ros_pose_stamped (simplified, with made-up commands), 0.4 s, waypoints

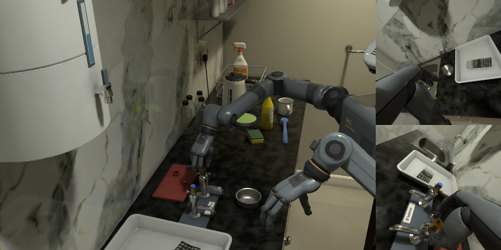R 619 -254 1012, 0 -1 -100, 75 66 -1, 35, tips 17 21 124, 26 72 125, 6 72 124, -13 40 66. L 523 307 1208, 0 0 -100, -100 0 0, 96, tips 17 13 122, 29 -106 123, 6 -107 125, -18 -107 121. Base. Camera 890 1052 1895, -14 -88 -46, -98 19 -5
right_pose: {position: {x: 0.6191, y: -0.2545, z: 1.0116}, orientation: {x: -0.412, y: -0.911, z: 0.004, w: 0.001}}
right_gripper: {position: 0.0345}
right_thumb: {thumb_x: 0.0167, thumb_y: 0.0212, thumb_z: 0.1237}
right_index: {index_x: 0.0258, index_y: 0.0724, index_z: 0.1248}
right_middle: {middle_x: 0.0056, middle_y: 0.0721, middle_z: 0.1245}
right_ring: {ring_x: -0.0131, ring_y: 0.0403, ring_z: 0.0662}
left_pose: {position: {x: 0.5227, y: 0.3069, z: 1.2077}, orientation: {x: 0.707, y: -0.707, z: 0.000, w: 0.000}}
left_gripper: {position: 0.0960}
left_thumb: {thumb_x: 0.0169, thumb_y: 0.0127, thumb_z: 0.1219}
left_index: {index_x: 0.0291, index_y: -0.1060, index_z: 0.1235}
left_middle: {middle_x: 0.0056, middle_y: -0.1069, middle_z: 0.1246}
left_ring: {ring_x: -0.0180, ring_y: -0.1070, ring_z: 0.1210}
base: {forward: 0.0000, left: 0.0000, turn_left: 0.000}

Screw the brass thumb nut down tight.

right_pose: {position: {x: 0.6210, y: -0.2550, z: 1.0128}, orientation: {x: -0.029, y: -1.000, z: 0.001, w: -0.001}}
right_gripper: {position: 0.0344}
right_thumb: {thumb_x: 0.0168, thumb_y: 0.0220, thumb_z: 0.1240}
right_index: {index_x: 0.0261, index_y: 0.0724, index_z: 0.1248}
right_middle: {middle_x: 0.0056, middle_y: 0.0722, middle_z: 0.1244}
right_ring: {ring_x: -0.0133, ring_y: 0.0402, ring_z: 0.0663}
left_pose: {position: {x: 0.5230, y: 0.3070, z: 1.2075}, orientation: {x: 0.707, y: -0.707, z: 0.000, w: 0.000}}
base: {forward: -0.0001, left: 0.0000, turn_left: 0.000}
